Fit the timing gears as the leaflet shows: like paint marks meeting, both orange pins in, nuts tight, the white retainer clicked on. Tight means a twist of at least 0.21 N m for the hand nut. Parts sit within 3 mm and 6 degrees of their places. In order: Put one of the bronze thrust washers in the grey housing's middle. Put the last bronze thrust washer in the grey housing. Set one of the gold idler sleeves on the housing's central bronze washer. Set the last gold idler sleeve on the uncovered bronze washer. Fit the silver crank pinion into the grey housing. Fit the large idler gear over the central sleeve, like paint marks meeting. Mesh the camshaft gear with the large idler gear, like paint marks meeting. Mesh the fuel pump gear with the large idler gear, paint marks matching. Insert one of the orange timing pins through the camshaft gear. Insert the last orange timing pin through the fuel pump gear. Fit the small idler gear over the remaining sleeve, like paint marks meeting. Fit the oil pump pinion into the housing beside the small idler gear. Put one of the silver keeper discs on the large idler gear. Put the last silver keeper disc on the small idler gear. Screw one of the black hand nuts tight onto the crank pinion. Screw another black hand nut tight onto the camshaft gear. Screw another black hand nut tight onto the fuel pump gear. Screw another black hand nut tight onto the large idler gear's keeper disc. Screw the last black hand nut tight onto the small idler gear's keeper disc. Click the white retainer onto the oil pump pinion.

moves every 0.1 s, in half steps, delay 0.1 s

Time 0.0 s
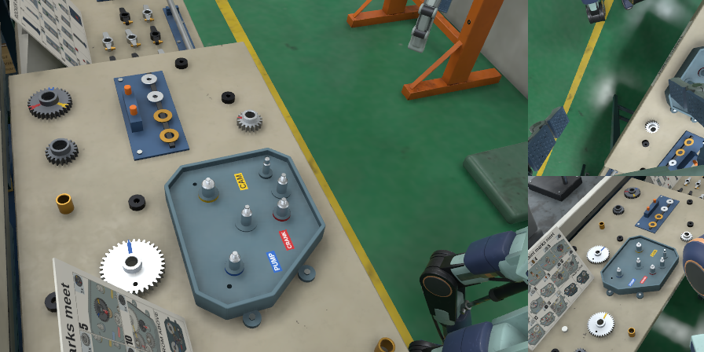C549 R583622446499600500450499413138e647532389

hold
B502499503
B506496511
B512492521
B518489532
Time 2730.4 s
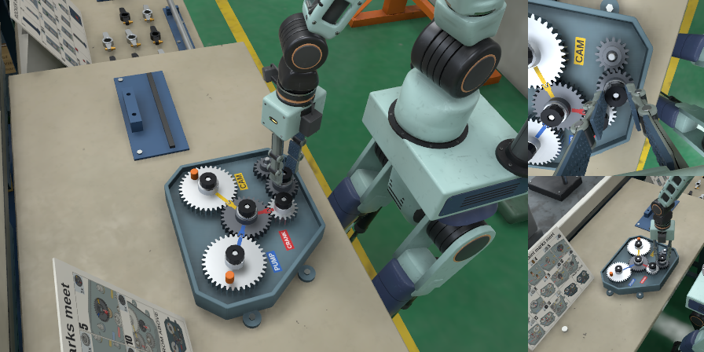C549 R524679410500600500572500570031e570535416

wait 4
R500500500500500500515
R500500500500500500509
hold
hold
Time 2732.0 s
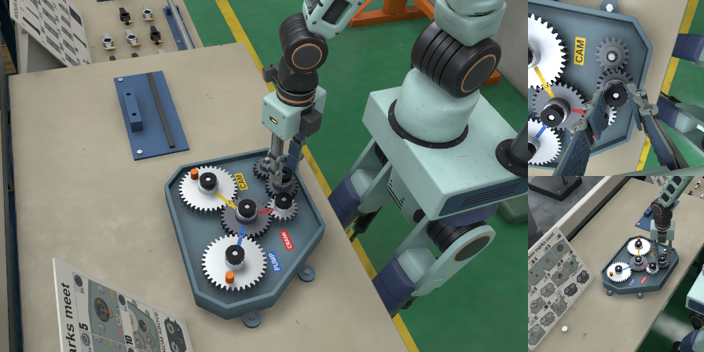C549 R524679410500600500572500570032e570535416

hold
hold
hold
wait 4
R500500500500500500514
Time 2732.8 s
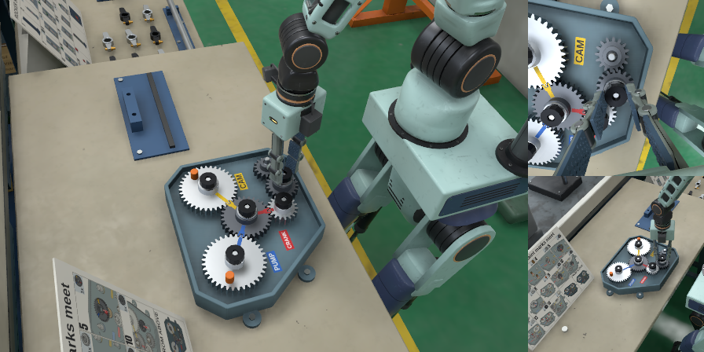C549 R524679410500600500572500570031e570535416

R500500500500500500509
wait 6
R500500500500500500478
hold
hold
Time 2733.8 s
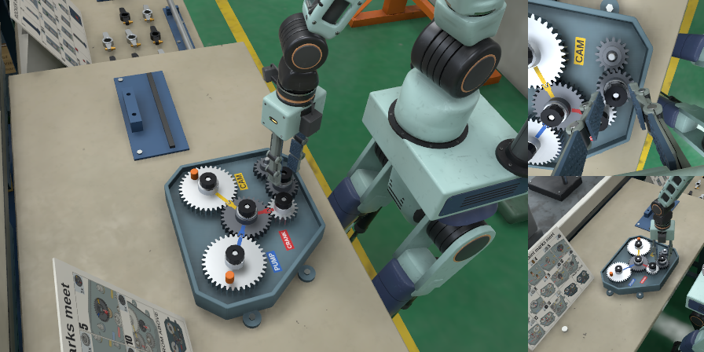C549 R524679410500600500572500570041e570535416

hold
hold
hold
hold
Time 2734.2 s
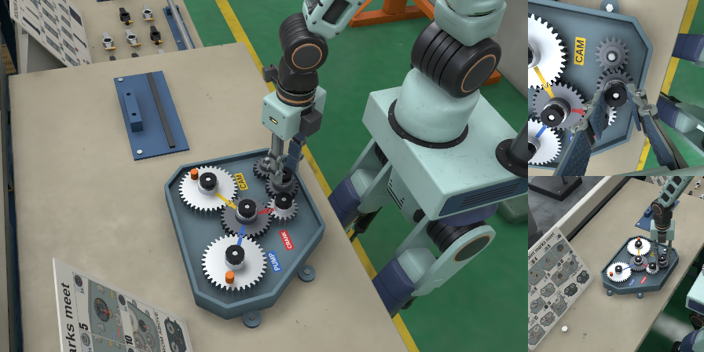C549 R524679410500600500572500570032e570535416

hold
hold
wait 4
R500500500500500500514
R500500500500500500509
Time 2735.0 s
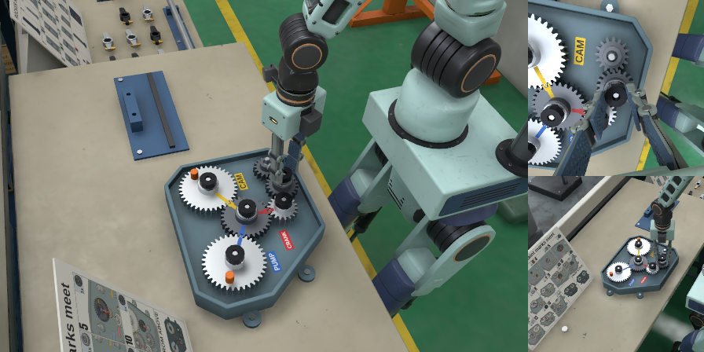C549 R524679410500600500572500570031e570535416

hold
hold
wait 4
R500500500500500500478
hold
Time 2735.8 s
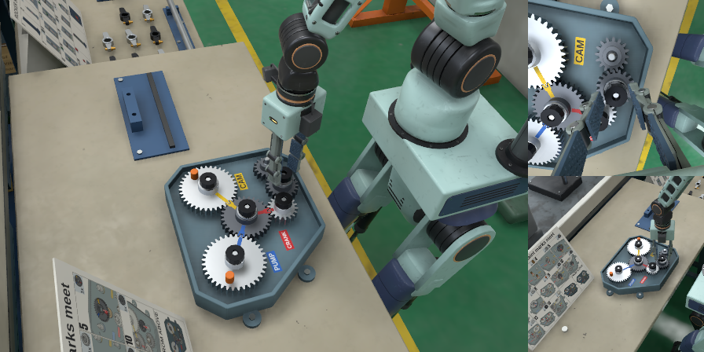C549 R524679410500600500572500570041e570535416

hold
hold
hold
hold
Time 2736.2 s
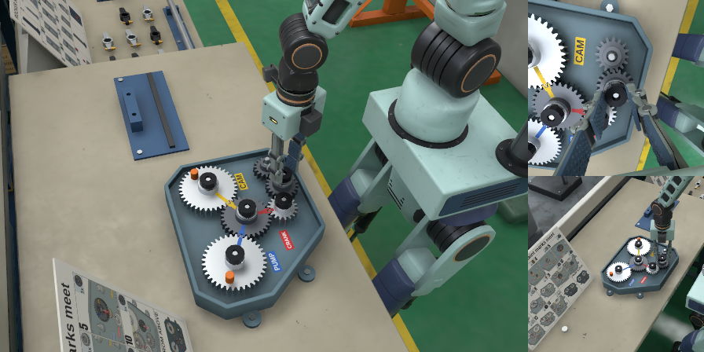C549 R524679410500600500572500570032e570535416

hold
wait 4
R500500500500500500515
R500500500500500500509
hold
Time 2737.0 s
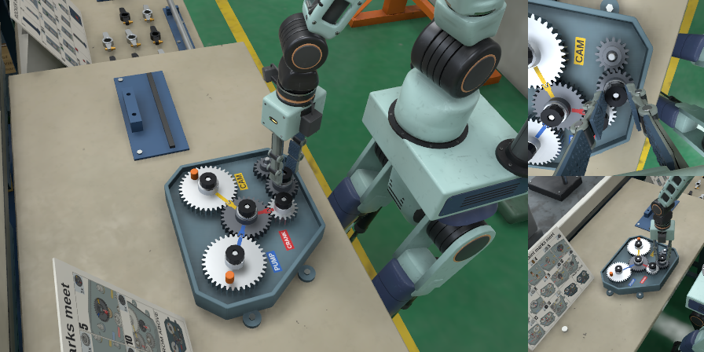C549 R524679410500600500572500570035e570535416

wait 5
R500500500500500500478
hold
hold
hold
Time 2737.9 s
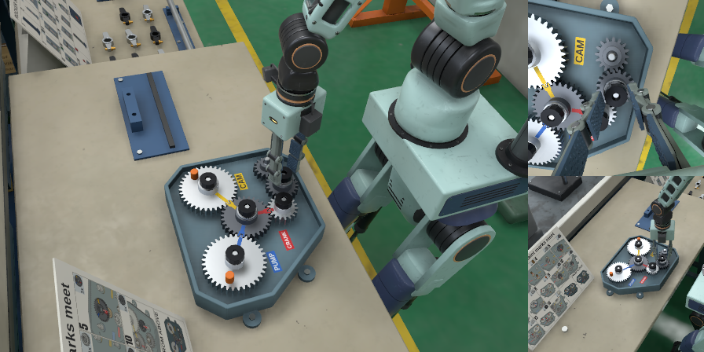C549 R524679410500600500572500570034e570535416

hold
hold
hold
hold
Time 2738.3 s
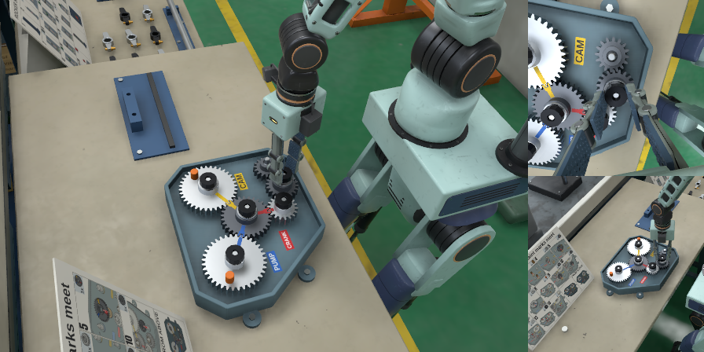C549 R524679410500600500572500570031e570535416

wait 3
R500500500500500500515
R500500500500500500509
hold
hold
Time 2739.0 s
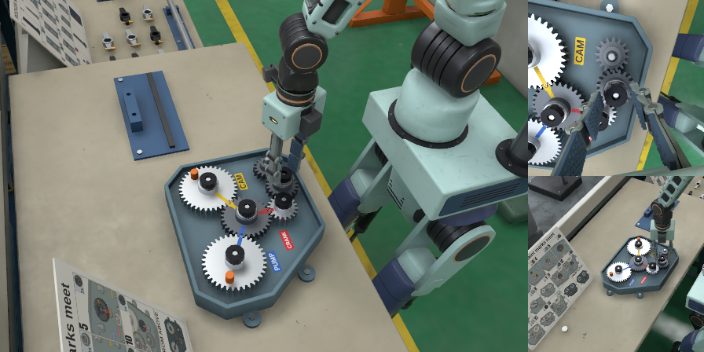C549 R524679410500600500572500570040e570535416

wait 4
R500500500500500500478
hold
hold
hold
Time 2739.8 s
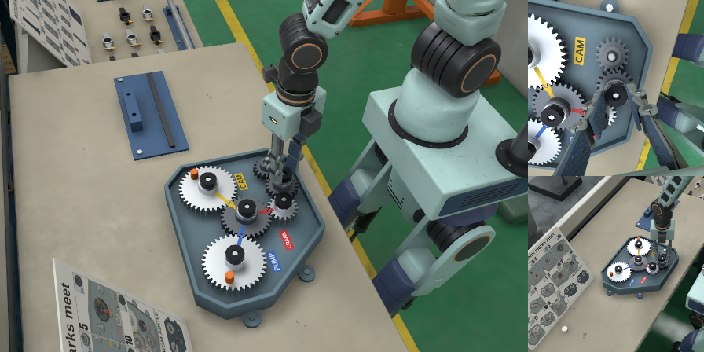C549 R524679410500600500572500570032e570535416

hold
hold
hold
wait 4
R500500500500500500515
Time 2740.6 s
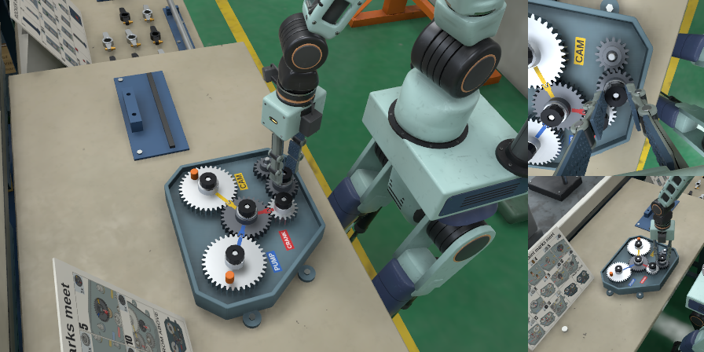C549 R524679410500600500572500570031e570535416

R500500500500500500509
hold
hold
hold
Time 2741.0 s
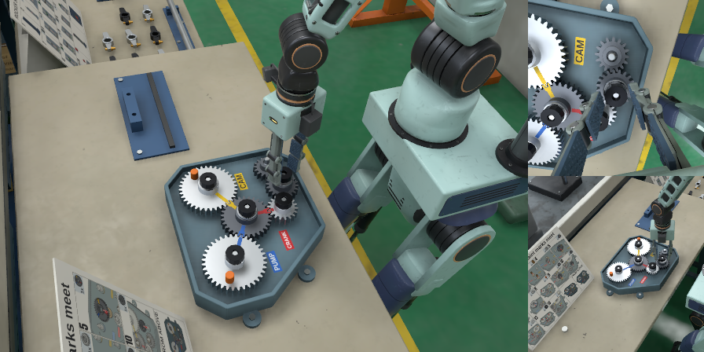C549 R524679410500600500572500570041e570535416

hold
hold
hold
R500500500500500500478
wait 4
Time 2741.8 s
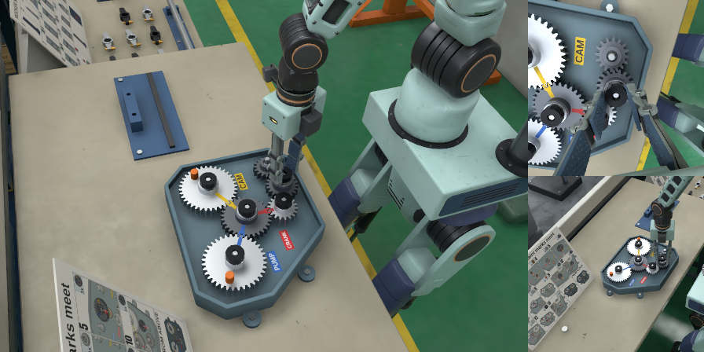C549 R524679410500600500572500570032e570535416

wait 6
R500500500500500500514
R500500500500500500509
hold
hold
hold
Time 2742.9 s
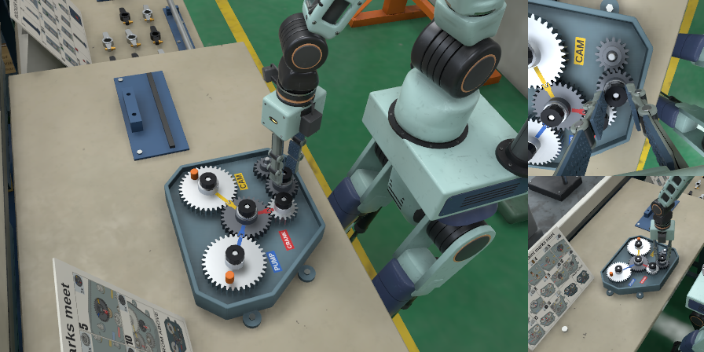C549 R524679410500600500572500570031e570535416

hold
hold
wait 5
R500500500500500500478
hold
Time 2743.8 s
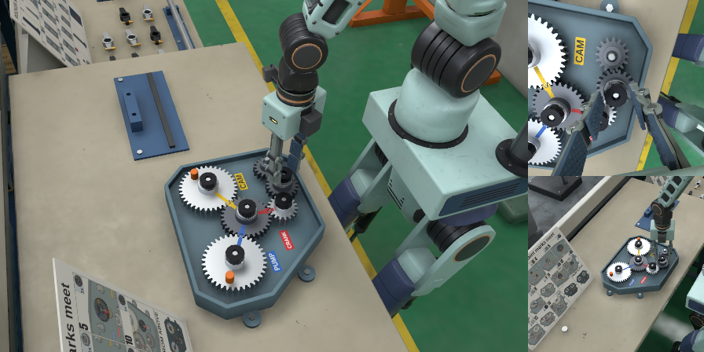C549 R524679410500600500572500570041e570535416

hold
hold
hold
hold
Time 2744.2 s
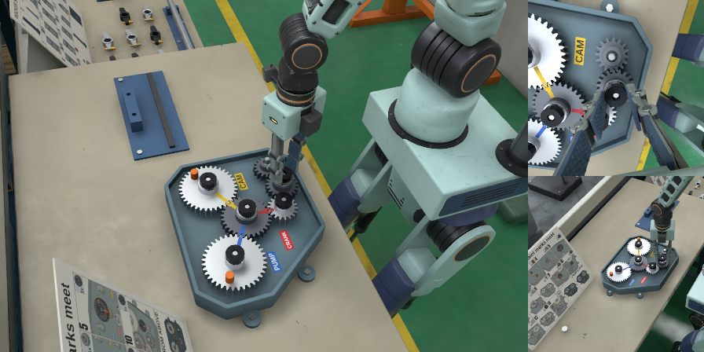C549 R524679410500600500572500570032e570535416

hold
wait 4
R500500500500500500515
R500500500500500500509
hold
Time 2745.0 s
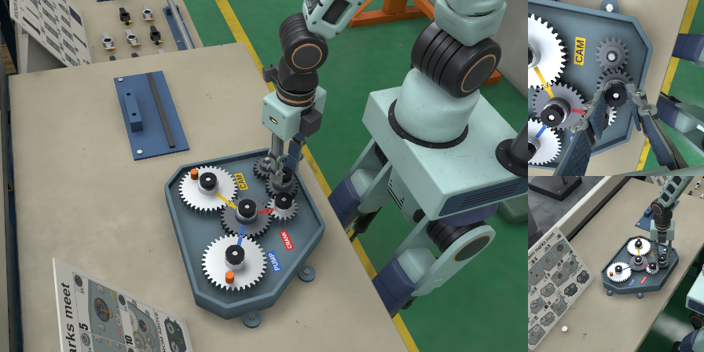C549 R524679410500600500572500570035e570535416

hold
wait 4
R500500500500500500478
hold
hold
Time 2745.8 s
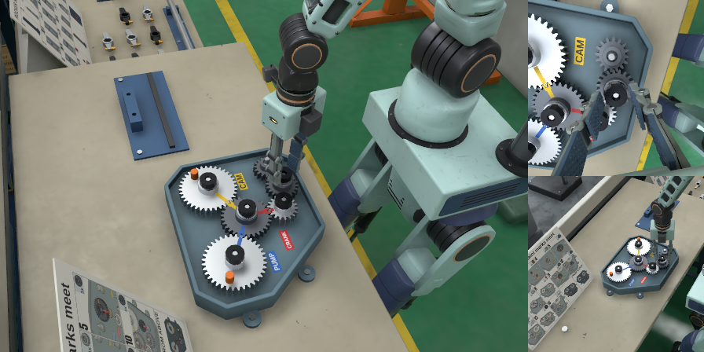C549 R524679410500600500572500570037e570535416

hold
hold
hold
hold
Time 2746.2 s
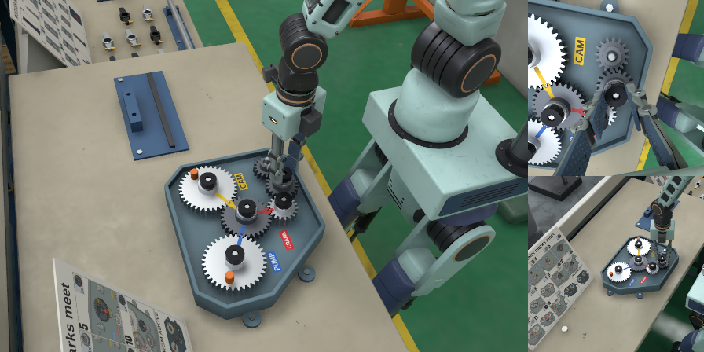C549 R524679410500600500572500570031e570535416

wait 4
R500500500500500500514
R500500500500500500509
hold
hold
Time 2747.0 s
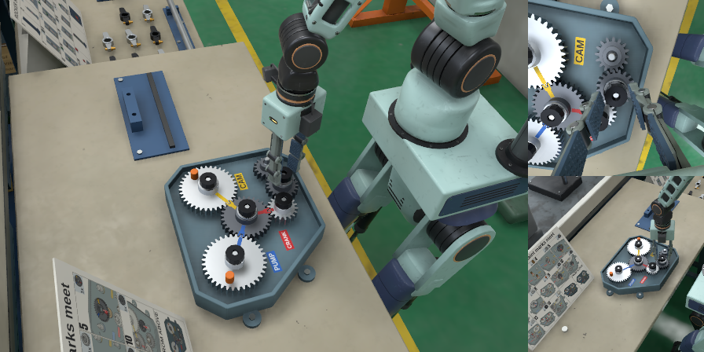C549 R524679410500600500572500570040e570535416

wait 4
R500500500500500500478
hold
hold
hold
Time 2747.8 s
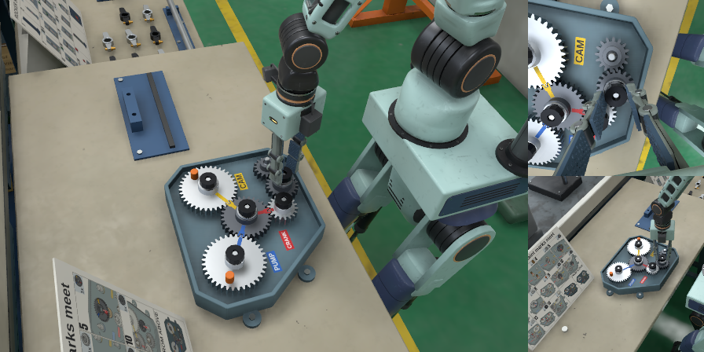C549 R524679410500600500572500570032e570535416

hold
hold
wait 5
R500500500500500500514
R500500500500500500509
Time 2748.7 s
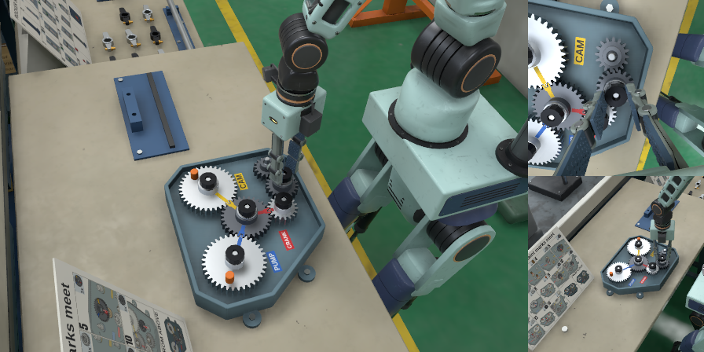C549 R524679410500600500572500570031e570535416

hold
hold
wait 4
R500500500500500500478
hold
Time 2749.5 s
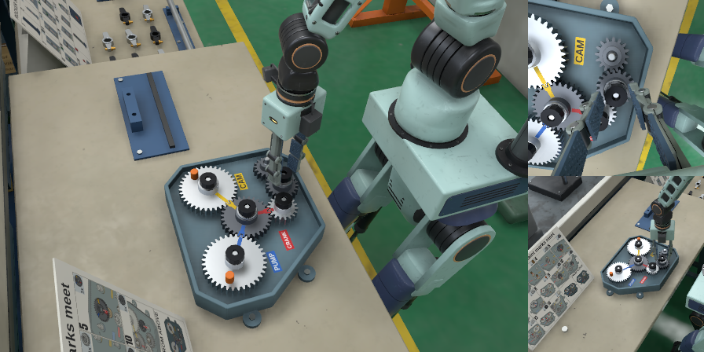C549 R524679410500600500572500570041e570535416

hold
hold
hold
hold
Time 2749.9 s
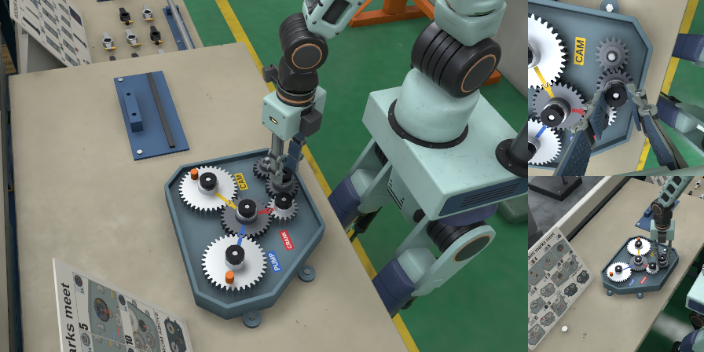C549 R524679410500600500572500570032e570535416

hold
hold
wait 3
R500500500500500500515
R500500500500500500509
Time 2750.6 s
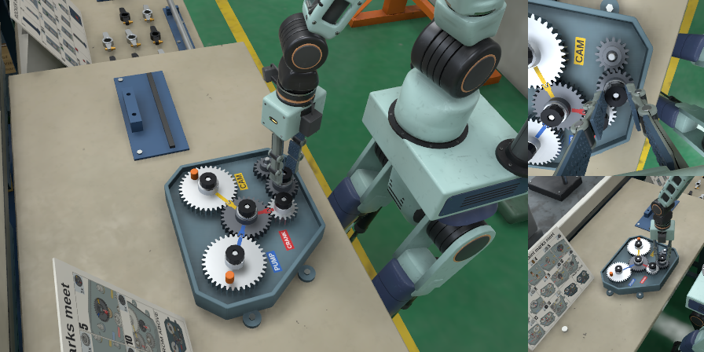C549 R524679410500600500572500570031e570535416

hold
hold
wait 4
R500500500500500500478
hold
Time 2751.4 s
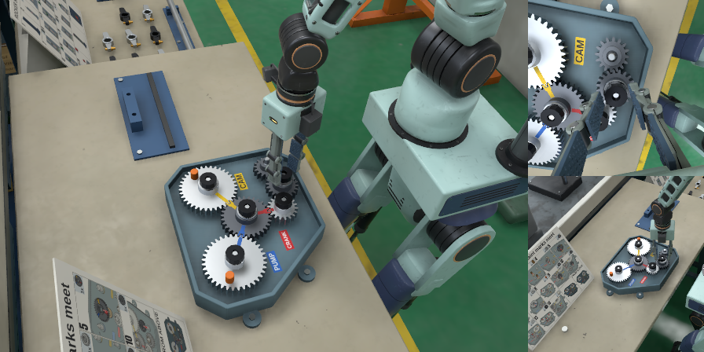C549 R524679410500600500572500570040e570535416

hold
hold
hold
hold
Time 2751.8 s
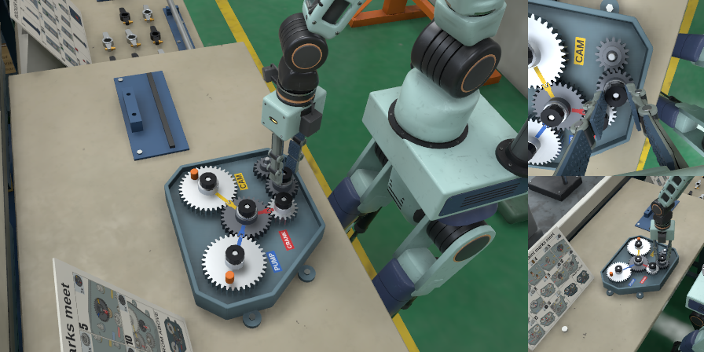C549 R524679410500600500572500570032e570535416

hold
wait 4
R500500500500500500514
R500500500500500500509
hold
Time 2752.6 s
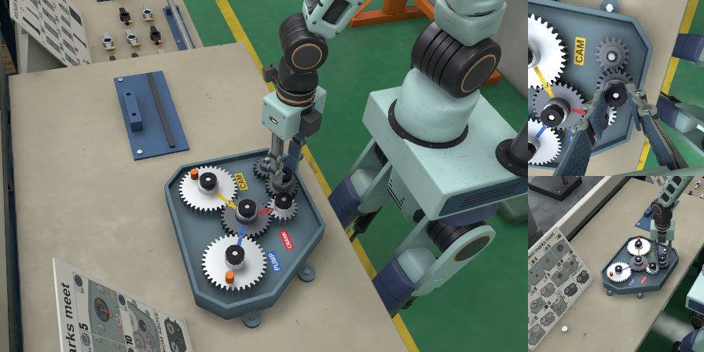C549 R524679410500600500572500570034e570535416

hold
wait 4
R500500500500500500478
hold
hold
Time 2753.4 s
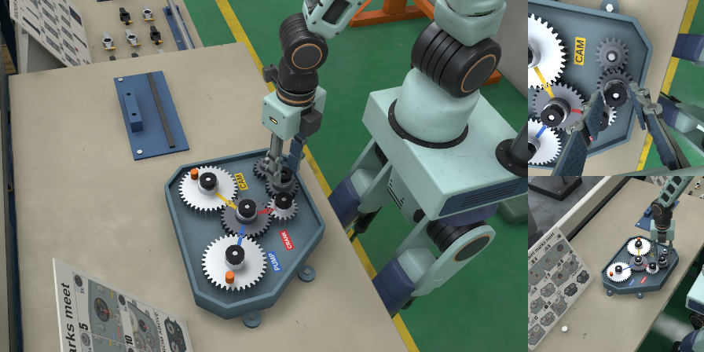C549 R524679410500600500572500570040e570535416

hold
hold
hold
hold
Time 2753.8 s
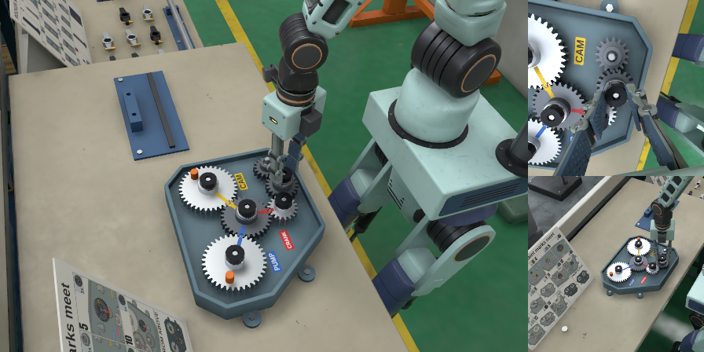C549 R524679410500600500572500570031e570535416

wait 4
R500500500500500500514
R500500500500500500509
hold
hold
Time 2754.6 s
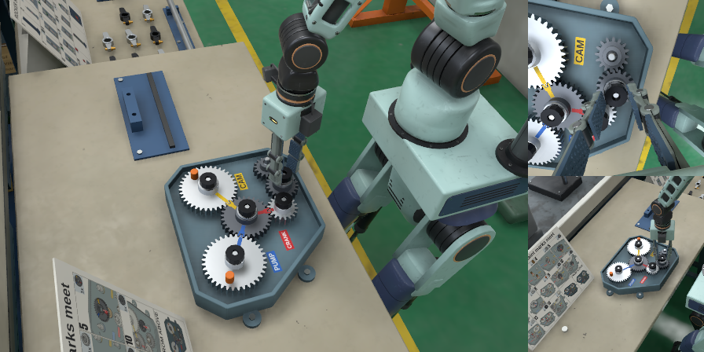C549 R524679410500600500572500570040e570535416

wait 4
R500500500500500500478
hold
hold
hold
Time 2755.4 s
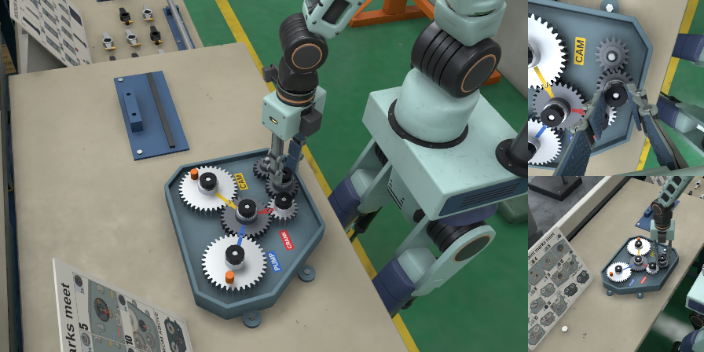C549 R524679410500600500572500570032e570535416

hold
hold
hold
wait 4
R500500500500500500515
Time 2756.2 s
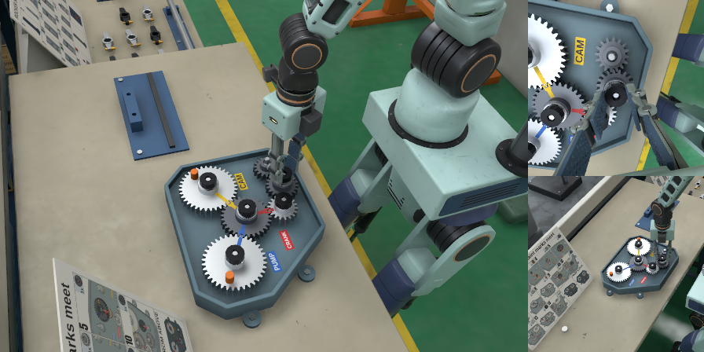C549 R524679410500600500572500570031e570535416

R500500500500500500509
hold
hold
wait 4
R500500500500500500478
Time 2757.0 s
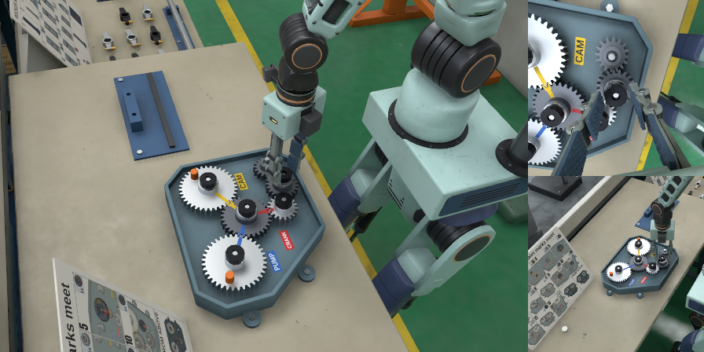C549 R524679410500600500572500570041e570535416

hold
hold
hold
hold
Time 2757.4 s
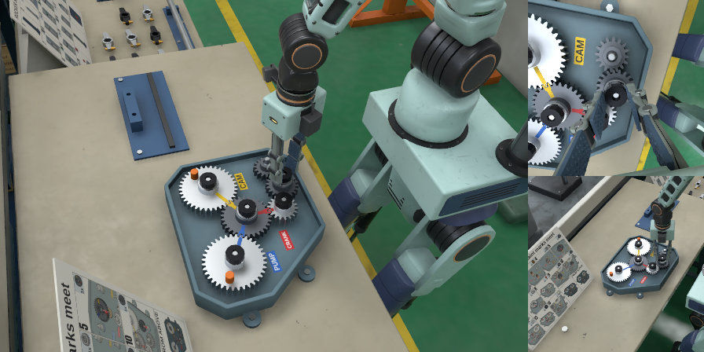C549 R524679410500600500572500570032e570535416

hold
hold
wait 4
R500500500500500500515
R500500500500500500509
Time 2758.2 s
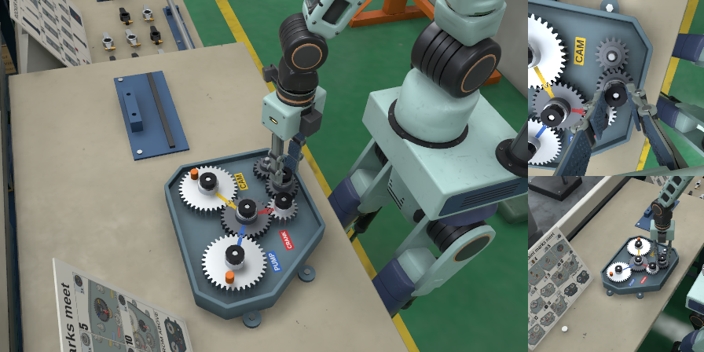C549 R524679410500600500572500570031e570535416

hold
hold
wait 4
R500500500500500500478
hold
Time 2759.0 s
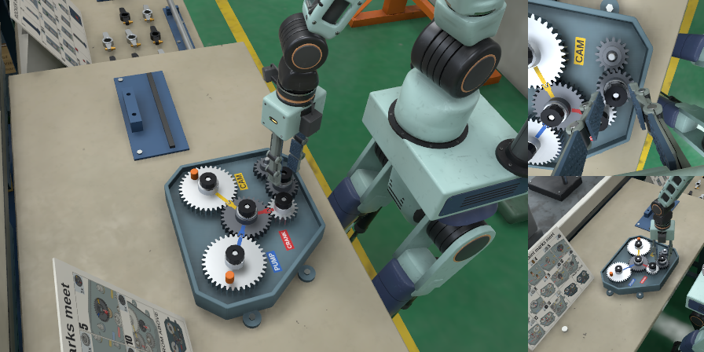C549 R524679410500600500572500570041e570535416

hold
hold
hold
hold
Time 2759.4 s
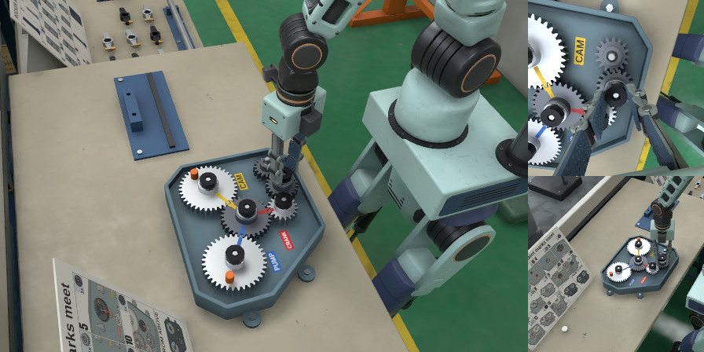C549 R524679410500600500572500570032e570535416

hold
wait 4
R500500500500500500515
R500500500500500500509
hold
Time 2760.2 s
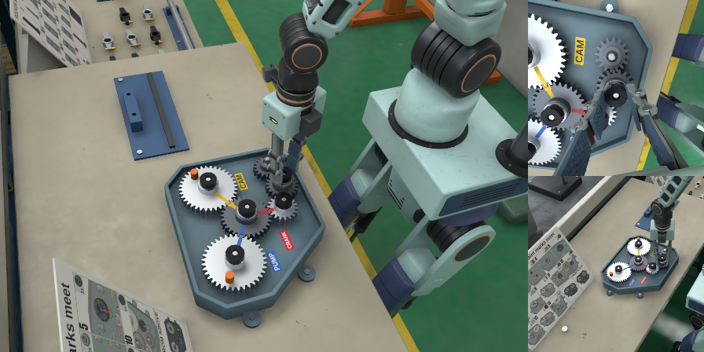C549 R524679410500600500572500570035e570535416

hold
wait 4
R500500500500500500478
hold
hold
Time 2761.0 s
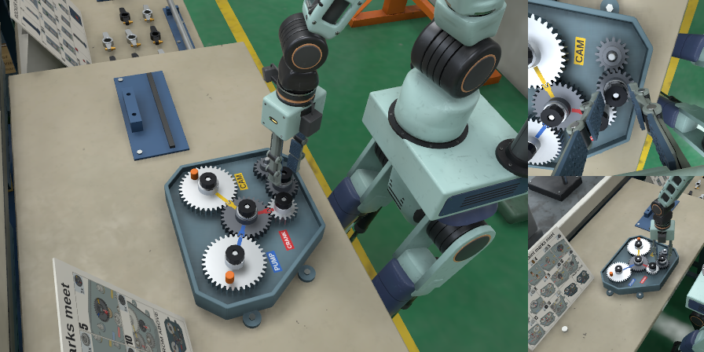C549 R524679410500600500572500570036e570535416

hold
hold
hold
hold
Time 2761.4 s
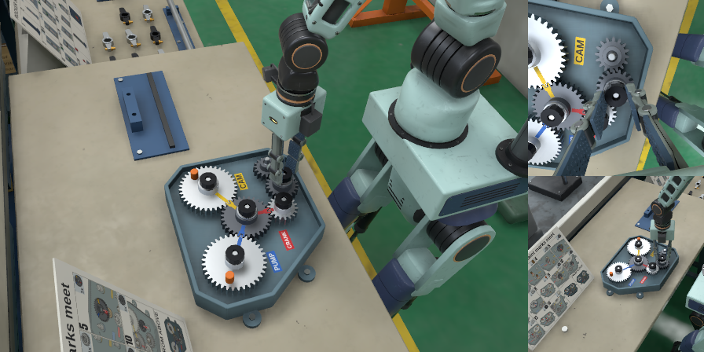C549 R524679410500600500572500570031e570535416

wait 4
R500500500500500500514
R500500500500500500509
hold
hold
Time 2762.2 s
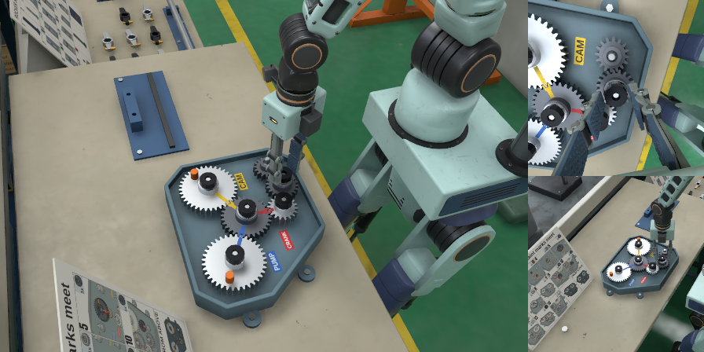C549 R524679410500600500572500570041e570535416

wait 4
R500500500500500500478
hold
hold
hold
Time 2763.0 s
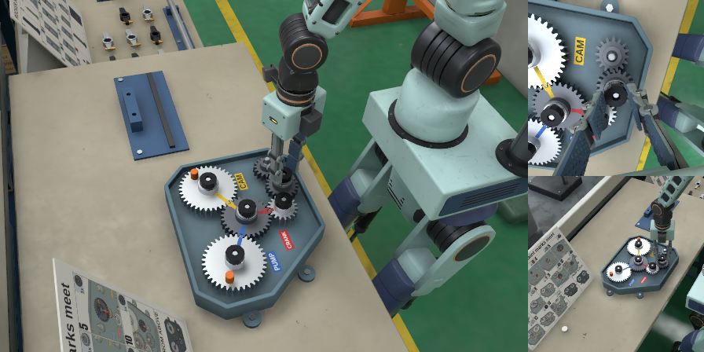C549 R524679410500600500572500570032e570535416

hold
hold
hold
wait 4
R500500500500500500514
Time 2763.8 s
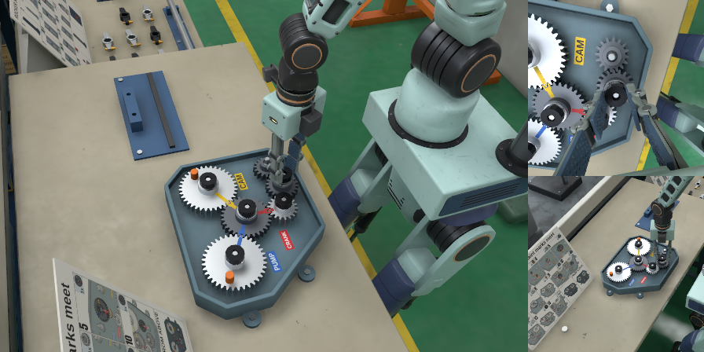C549 R524679410500600500572500570031e570535416

R500500500500500500509
hold
hold
hold
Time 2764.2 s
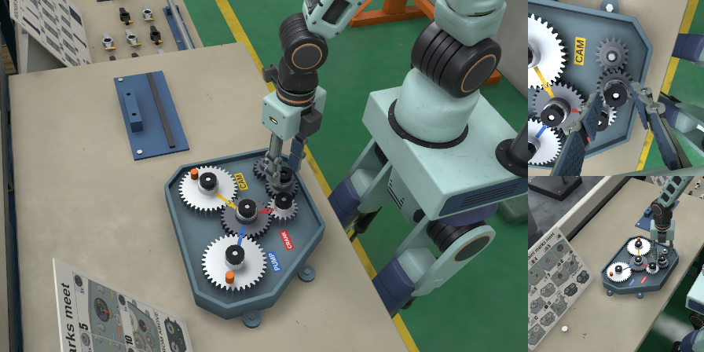C549 R524679410500600500572500570046e570535416

hold
hold
hold
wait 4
R500500500500500500478
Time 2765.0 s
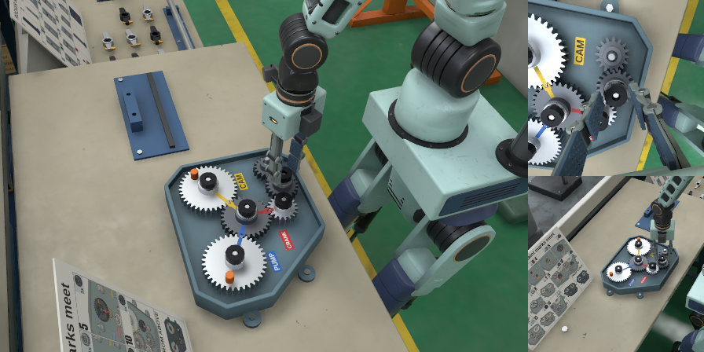C549 R524679410500600500572500570040e570535416

hold
hold
hold
hold
